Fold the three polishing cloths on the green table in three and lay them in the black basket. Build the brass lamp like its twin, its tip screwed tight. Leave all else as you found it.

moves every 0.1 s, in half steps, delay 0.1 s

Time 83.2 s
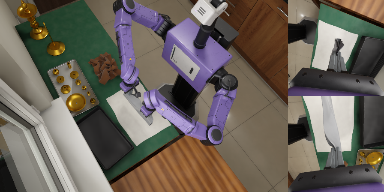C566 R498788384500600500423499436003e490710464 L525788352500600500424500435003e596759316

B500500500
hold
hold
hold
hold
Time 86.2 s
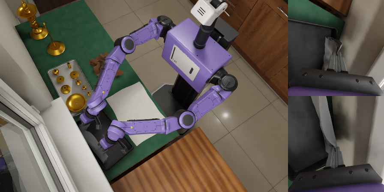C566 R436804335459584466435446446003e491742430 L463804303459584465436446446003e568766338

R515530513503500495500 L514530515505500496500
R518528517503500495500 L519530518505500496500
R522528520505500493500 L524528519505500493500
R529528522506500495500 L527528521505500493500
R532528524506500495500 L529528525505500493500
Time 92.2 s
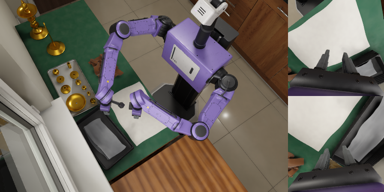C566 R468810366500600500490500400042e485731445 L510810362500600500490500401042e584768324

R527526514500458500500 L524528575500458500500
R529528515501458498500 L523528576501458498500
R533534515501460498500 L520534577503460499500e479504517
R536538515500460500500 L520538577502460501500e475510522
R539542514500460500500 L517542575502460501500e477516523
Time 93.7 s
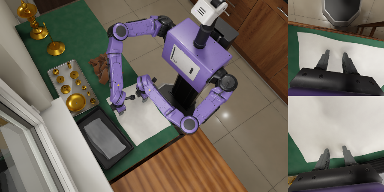C566 R483831373500600500552500415042e482737447 L519831394500600500552500415042e575773332

hold
hold
hold
R500502500 L500502500
R500506500 L500506500
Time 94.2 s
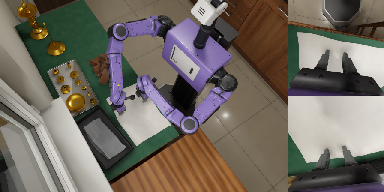C566 R483831373500600500552500415042e482737447 L519831395500600500552500415042e575773332

R500508500 L500508500
R500508500 L500508500
R500508500 L500508500
R500510500
L500506500
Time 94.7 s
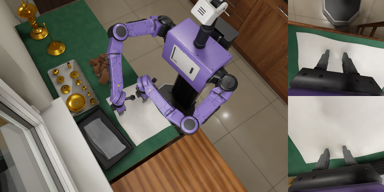C566 R483832373500600500552500415042e482738447 L519832394500600500552500415042e575774332

hold
hold
R500508500
hold
R500508500501500498495 L500506500501500498495
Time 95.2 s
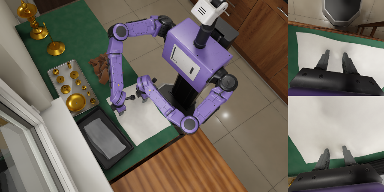C566 R483832373499600500552500415042e482738446 L519832394500600500552500415042e575774332

hold
hold
L500506500500500500500
R500508500500500500494 L500506500500500500494
hold
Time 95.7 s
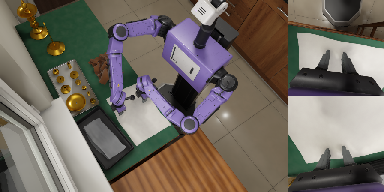C566 R483832373500600500552500415038e482738446 L519832395500600500552500415038e575774332

hold
R500510500
R500510500501500498494 L500506500500500500494
R500508500
hold
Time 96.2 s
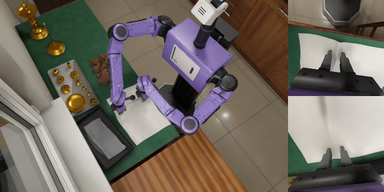C566 R483832372499600500552500415029e482738446 L519832395500600500552500415028e575774332

hold
R500508500500498500494 L500506500501500498494
hold
hold
R500508500501500498500
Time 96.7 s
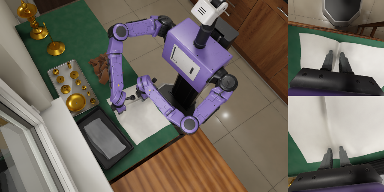C566 R483832372499600500553500415024e482738446 L519832395500600500552500415023e575774332

R499508502501500498494 L500508500500500500494
hold
L500506500
hold
R499510502501500498494 L500506500500500500494
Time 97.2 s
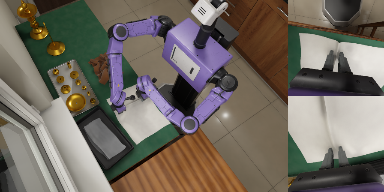C566 R483832372500600500552500415019e482738446 L519832395500600500552500415018e575774332

hold
R500508500
hold
R502508501500500500492 L500508500501500498493
R502508501500500500492 L500508500501500498493
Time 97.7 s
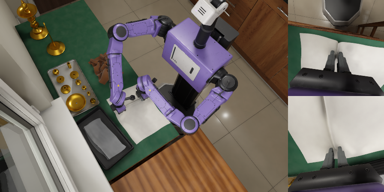C566 R483832372500600500552500415015e482738446 L519832395499600500552500415013e575774332

R502510501500500500495 L500506500501500498495
R501508503503500499495
hold
hold
hold
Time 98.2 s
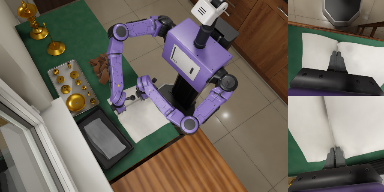C566 R483832372499600500552501415008e482738446 L519832395500600500552500415002e575774332

R499510502
hold
hold
R501508503
hold
